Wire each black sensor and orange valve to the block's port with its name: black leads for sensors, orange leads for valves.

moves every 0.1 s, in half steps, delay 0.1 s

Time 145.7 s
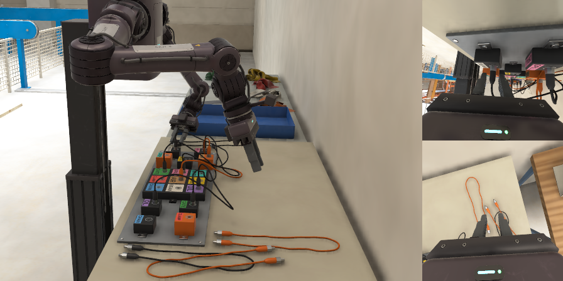C518 R531604530536593491477500403026e437536511 L468649717472554420595502468029e447547767

hold
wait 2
L505478524
L517454547
L530434558
L542424558504500502503
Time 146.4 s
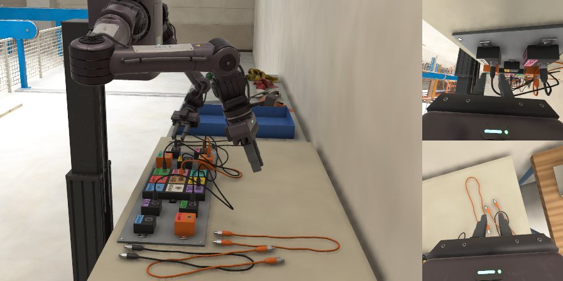C518 R531604530536593491477500403026e437536511 L471643724472554420595502468029e450539769

L555436551526500506500
L562460536549500509500
L557480520563500510500
L545492513567498508500
L531498510556496505500
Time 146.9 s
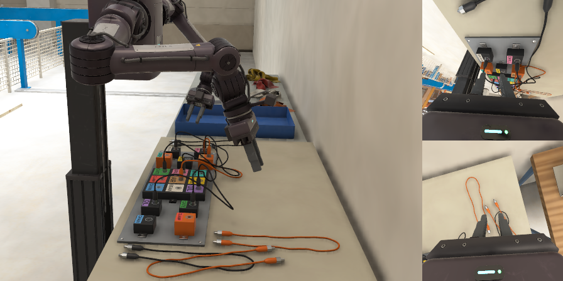C518 R532604530536593491477500403026e437536511 L487631735468578446594520472032e460517770

L521502509542494501500
L513504509536494502500e462580504
L511502509534496500500e452616501
L508500505528500500500e474592494
L504500504522500501500e498550492
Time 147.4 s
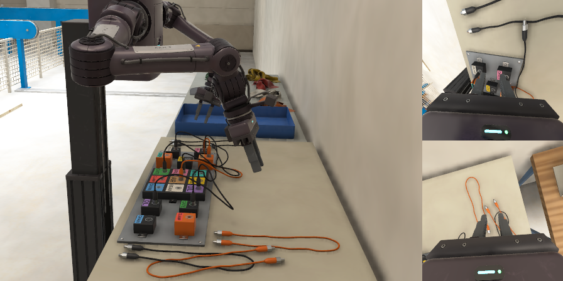C518 R531604531536593491477500403026e437537511 L493632737468592478595529487032e454534771

L508502500518498499500e512518495
L506504500518498499500e518506497
L506502502518498499500e524504497
L506502504518498499500e526502496
L506502504518498497500e526498496
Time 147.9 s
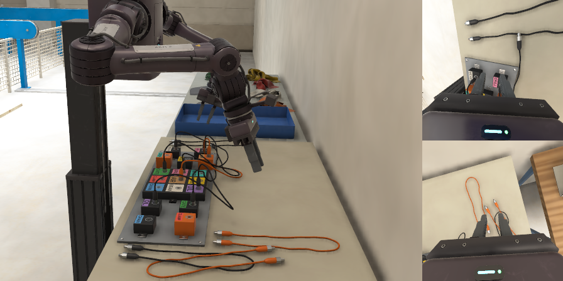C518 R532604530536593491477500403026e437536511 L495633737469595495595531494032e459535770

L506500504518498497500e526496496
L506502502518498497500e532498494
L508504501520498497500e540496492
L508506503522498497500e545494489
L508506503524498497500e549496487
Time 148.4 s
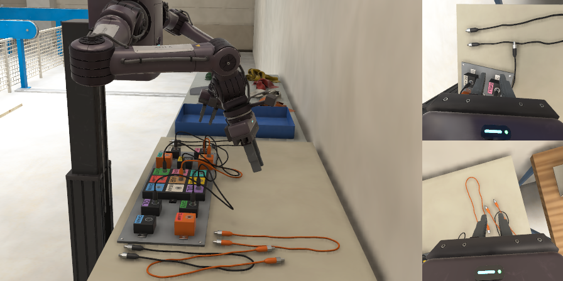C518 R532604530536593491477500403026e437536511 L498634738472595514596528502032e468533768

L508506503524498497500e551496485
L508504503524498497500e557492480
L512510505532496492500e574490469
L518518507545496487500e613490441
L525526508555496485500e640500405
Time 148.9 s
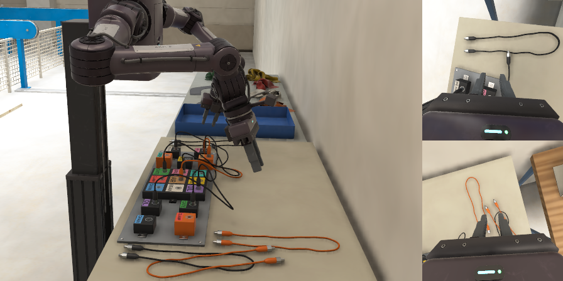C518 R531604531536593491477500403026e437536510 L502637739477589541597520512032e488531760

L531536512557496482500e639516377
L531548510553496481500e615542359
L524558506535498486500e569552387
L512562503514500493500e528550432
L502542504e506532472
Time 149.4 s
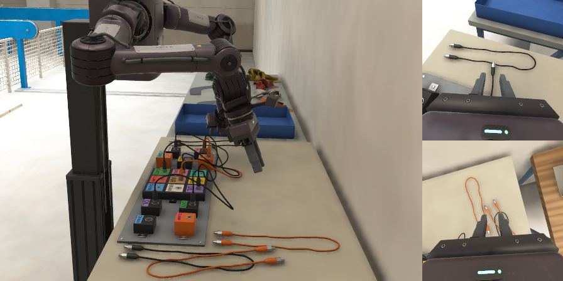C518 R532604530536593492477500403026e437536511 L510649741486569571598501519032e512541731

L498516502500502498500
hold
hold
hold
L498500500
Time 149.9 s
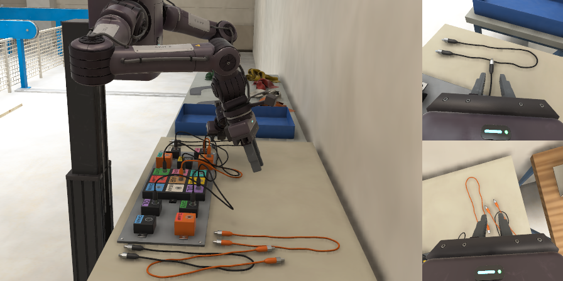C518 R532604530536593491477500403026e437536510 L510653741487569571598500518032e512543730

L495504512
L488512537
L483522555498498500500
L485534553e480516525
L490540539e475532520
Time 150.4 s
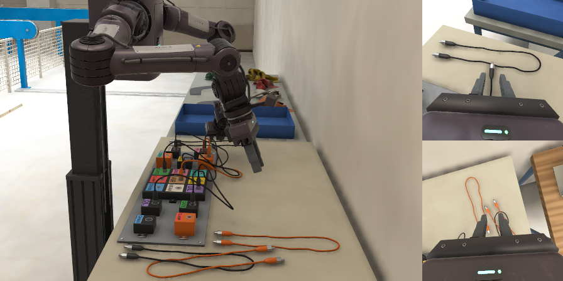C518 R532604530536593492477500403026e437536510 L508657749486570570598500519032e509544735

L493538520e479536509
L495526508e486526503
L498512500e492516500
L498502500500500500500
hold
